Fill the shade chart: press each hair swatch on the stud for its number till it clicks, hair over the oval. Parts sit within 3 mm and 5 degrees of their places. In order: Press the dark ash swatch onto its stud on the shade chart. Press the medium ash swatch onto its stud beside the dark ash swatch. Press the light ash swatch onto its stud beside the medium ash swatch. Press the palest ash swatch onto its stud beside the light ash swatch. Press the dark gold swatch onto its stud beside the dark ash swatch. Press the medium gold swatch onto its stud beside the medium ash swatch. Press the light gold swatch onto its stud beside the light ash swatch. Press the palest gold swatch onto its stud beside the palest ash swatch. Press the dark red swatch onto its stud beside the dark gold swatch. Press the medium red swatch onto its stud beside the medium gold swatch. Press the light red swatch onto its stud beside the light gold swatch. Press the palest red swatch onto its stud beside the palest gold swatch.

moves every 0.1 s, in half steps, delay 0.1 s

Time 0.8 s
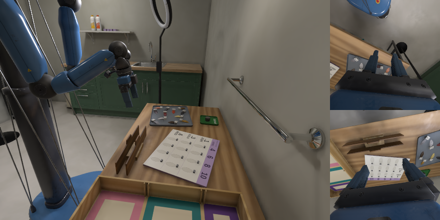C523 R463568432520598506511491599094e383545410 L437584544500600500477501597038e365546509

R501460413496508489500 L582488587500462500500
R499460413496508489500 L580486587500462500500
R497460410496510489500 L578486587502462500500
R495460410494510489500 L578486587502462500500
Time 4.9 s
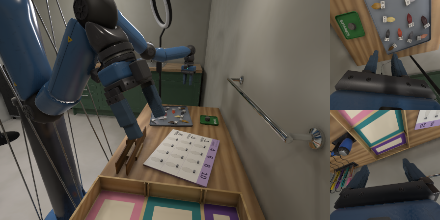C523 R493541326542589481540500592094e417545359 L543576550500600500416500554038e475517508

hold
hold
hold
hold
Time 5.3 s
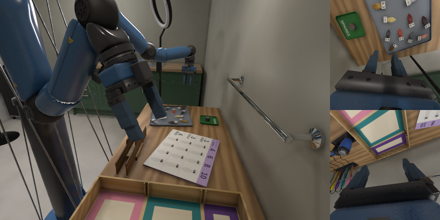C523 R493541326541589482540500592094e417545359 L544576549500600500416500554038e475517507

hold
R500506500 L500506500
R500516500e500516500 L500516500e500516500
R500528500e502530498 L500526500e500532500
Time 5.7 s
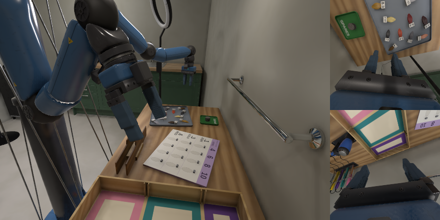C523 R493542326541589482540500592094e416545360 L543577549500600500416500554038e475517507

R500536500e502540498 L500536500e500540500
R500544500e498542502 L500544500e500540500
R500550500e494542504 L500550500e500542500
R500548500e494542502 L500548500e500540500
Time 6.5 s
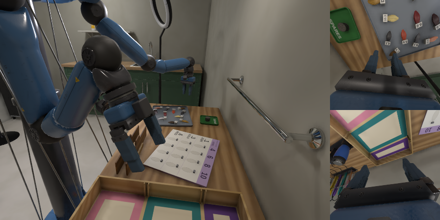C523 R493561326542589482540500592094e415562360 L543596549500600500416500554038e475534508

R500540500e500542500 L500540500e500542500
R500540500e500540500 L500542500e500542500
R500542500e500540500 L500540500e500542500
R498542500e500542500 L498540500e500542500
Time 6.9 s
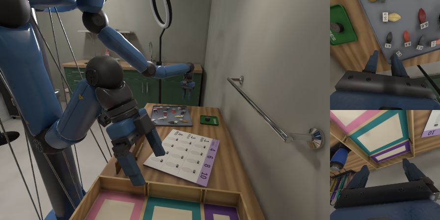C523 R493570326542589482540500592094e415571360 L543605549500600500416500554038e475543508

R498540500e502542500 L500538500e500542500
R500540500e502542500 L500540500e500542500
R500542500e500542500 L500542500e500542500
R500542500e500542500 L498542500e500542500
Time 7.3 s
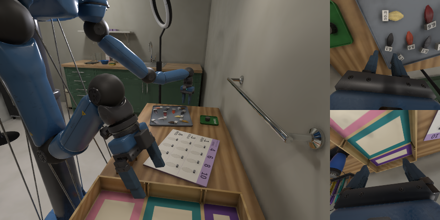C523 R493579326542589482540500592094e415581360 L543614549500600500416500554038e475552508

R500538500e502540500 L500540500e500542500
R500534500e504540498 L500536500e500542500
R500528500e510540497 L500528498e500542500
R500518500e508526497 L500516498e500528500
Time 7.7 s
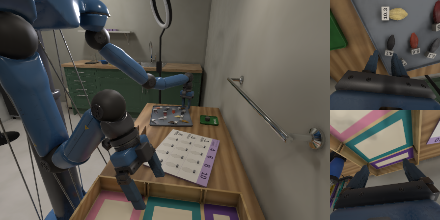C523 R493588326541589482540500592094e416590360 L543623549500600500416500554038e475561508

L500506500
hold
R498500500
L498500500
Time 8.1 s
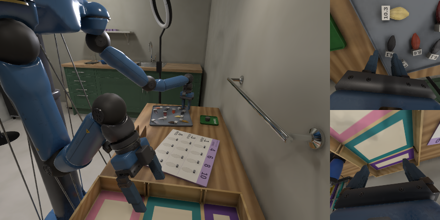C523 R493589326542589482540500592094e417593359 L543624549500600500416500554038e475565507

hold
hold
L498500502
L496500506
L491500507500498500500
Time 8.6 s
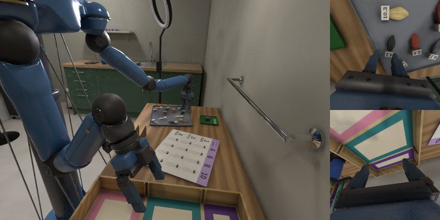C523 R493589326541589482540500592094e417593359 L543624549500600500416500554038e475565508

L491500509
L493502508
L496502506
L498500502
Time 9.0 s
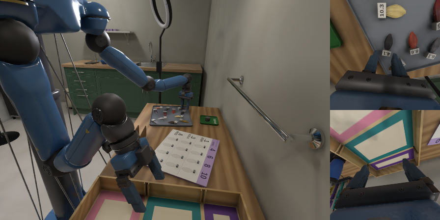C523 R493589326542589482540500592094e417593359 L542624551500600500415500553038e474565508

hold
hold
L498502500
L494510504500498500500
L489520507
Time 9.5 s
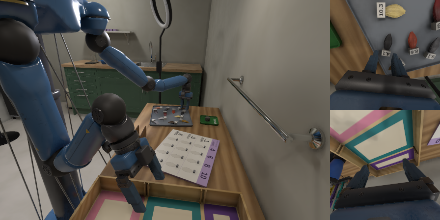C523 R493589326541589482540500592094e417593359 L541625551500600500415500553038e474565508

L492522505500498500500
L498520502
L500520498
L500520498500500500474
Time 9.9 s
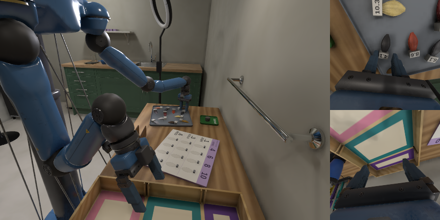C523 R493589326542589482540500592094e417593359 L540630552500600500414500552038e473566509

L500512500
hold
hold
hold
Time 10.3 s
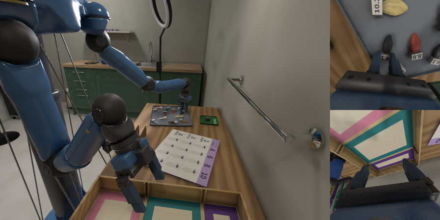C523 R493589326541589482540500592094e417593359 L540632552500600500414500552025e474566509

hold
L500496500
L500480500
L500464496
L501458484500506500500
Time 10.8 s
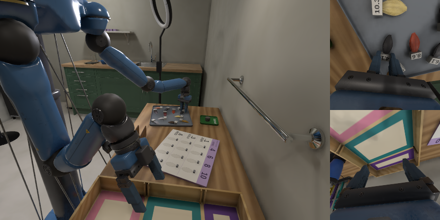C523 R493589326541589482540500592094e417593359 L540630552500600500414500552025e473566509

L502460466500512500500
L506470440500520500500
L510480416500530500500
L513488395500538502500
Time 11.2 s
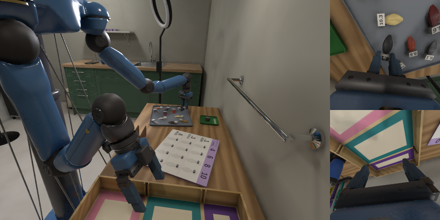C523 R493589326542589482540500592094e417593359 L541622545500600500419500559025e472569504

L514492383500540502500
L515496379500542500500
L515500379498544500500
L515500379498542500500
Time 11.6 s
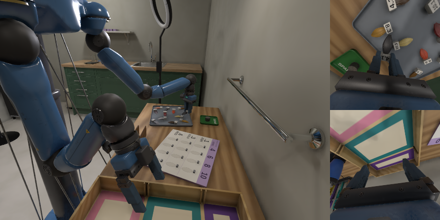C523 R493589326541589482540500592094e417593359 L544620520500600501441499581025e470575492

L515500379500542500500
L515500379500544500500
L515500379498542500500
L515500377498542500500
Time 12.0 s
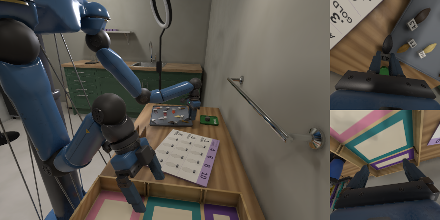C523 R493589326541589481540500592094e417593359 L547620493500600501470499596025e470578481

L515500379500542500500
L515500379500544500500
L515504379498544500500
L515506379498542500500
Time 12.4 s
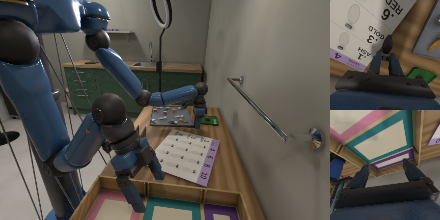C523 R493589326541589481540500592094e417593359 L551620466500600501503499600025e472576470

L514506383500540500500
L513508399500536500500
L510508420498530500500
L506506446498520500500
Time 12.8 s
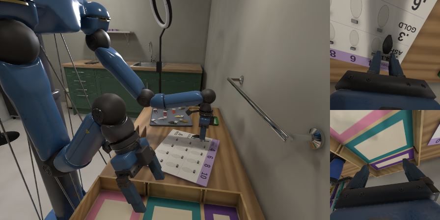C523 R493589326541589482540500592094e417593359 L554622441500600501533499594025e477572459

L504504468498510500500
L503502486500504500500
L500500498500502500500
hold
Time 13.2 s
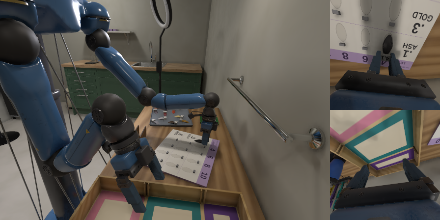C523 R493589326541589482540500592094e417593359 L555623433500600500542500591025e479569455

hold
L500508502500498500500
L502516504500496498500
L502518504
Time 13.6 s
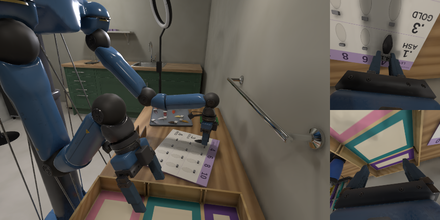C523 R493589326542589482540500592094e417593359 L555624433500600500542500591025e478569455

L502516502
L500514500
L500516500
L500524500
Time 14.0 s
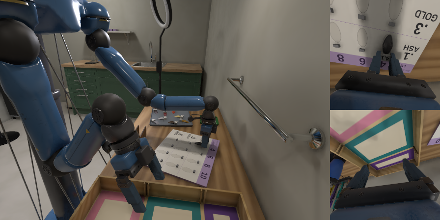C523 R493589326541589482540500592094e417593359 L555628434500600500541500591025e478570455

L500530500
L500534500
L500542500
L500522500
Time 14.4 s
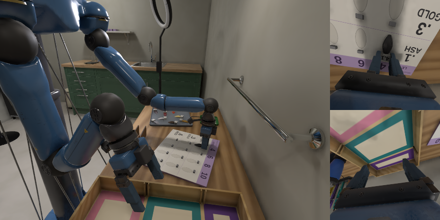C523 R492589326542589482540500592094e416593359 L555630434501600500541500591025e479568455

L498500502
L498496500
hold
L500494500
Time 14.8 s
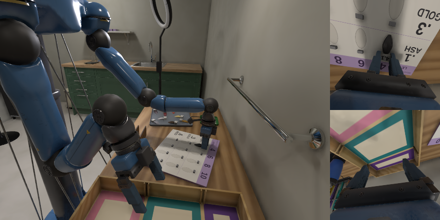C523 R494590326541589482540500592094e417593359 L555630434500600500542500591025e478570455

hold
hold
L500494498500500502513
hold
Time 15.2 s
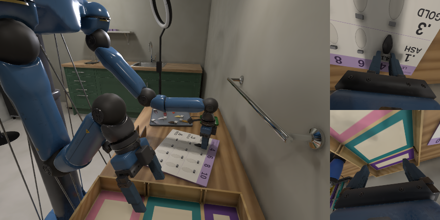C523 R493589326541589482540500592094e417593359 L555630434501600500541500591025e478570455

hold
hold
hold
hold
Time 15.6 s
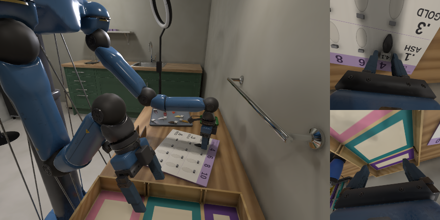C523 R493589326542589482540500592094e417593359 L555629433500600500542500591038e478569455

L500496502
L500482502
L498470506500498500500
L491466519500494500500
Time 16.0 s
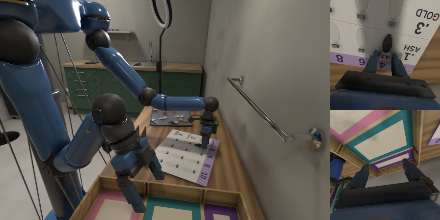C523 R493589326541589482540500592094e417593359 L555627434500600500541500591038e479569455

L483472541500488500500
L477480569500480500500
L469486592500472500500
L462492610500466500500
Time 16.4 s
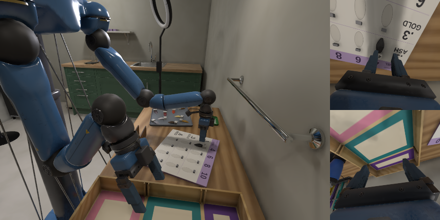C523 R493589326541589482540500592094e417593359 L552621442500600500533500594038e475573460

L459496621500462500500
L457498623500462502500
L457500623502462502500
L457500623502462500500
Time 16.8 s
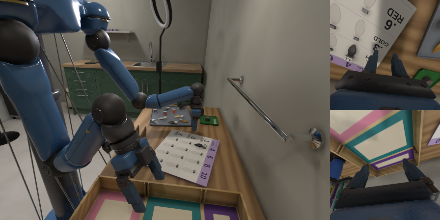C523 R493589326542589482540500592094e417593359 L544620468500600499506501600038e466581471

L457500623502462500500
L457500623500464500500
L459500623500464500500
L457500623502462502500
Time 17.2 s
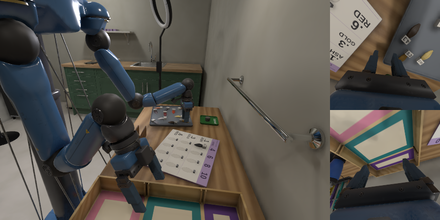C523 R493589326542589482540500592094e417593359 L534620495501600500478501597038e459584480

L457500621502462502500
L459500621500462500500
L459500623502462500500
L459504623502462500500
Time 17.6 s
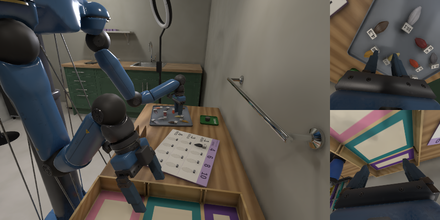C523 R493589326542589482540500592094e417593359 L525620522500600499451501587038e455585490

L457508621500464500500
L457508623500464500500
L462510616502464500500
L467512596502470500500
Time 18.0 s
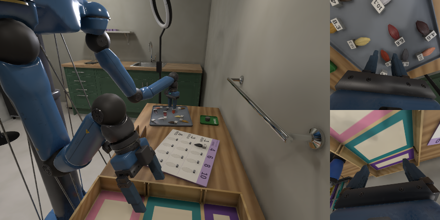C523 R493589326542589482540500592094e417593359 L515622549500600499428501569038e454582501

L475512572502476500500
L485508547502484500500
L492504526502492500500
L497502510
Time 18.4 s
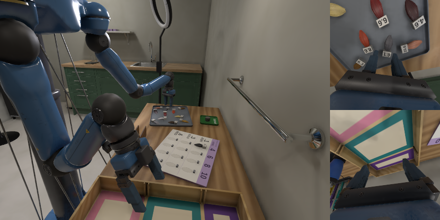C523 R493589326542589482540500592094e417593359 L510624566500600500416500555038e454578510

hold
hold
hold
hold
L498518498
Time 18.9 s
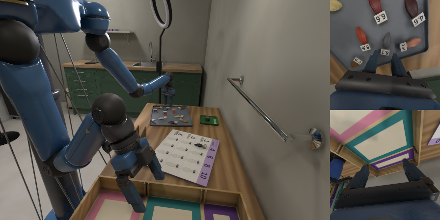C523 R493589326542589482540500592094e417593359 L509624567500600500416500554038e454578510

L498536496500498500500
L498536498
L500526500500500500474
L500514500
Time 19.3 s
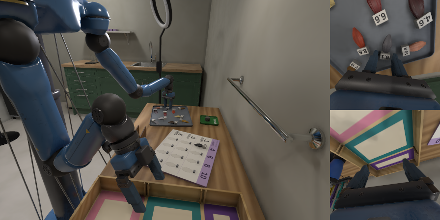C523 R493589326541589482540500592094e417593359 L509631567500600500415500553038e454579509

L500502500500500500500
hold
hold
L500500500
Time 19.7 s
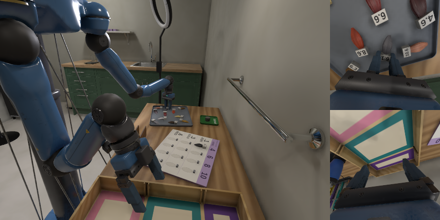C523 R493589326542589482540500592094e417593359 L509632567500600500415500553025e454579509

L500496500
L500480500
L500464496
L503458484500504500500
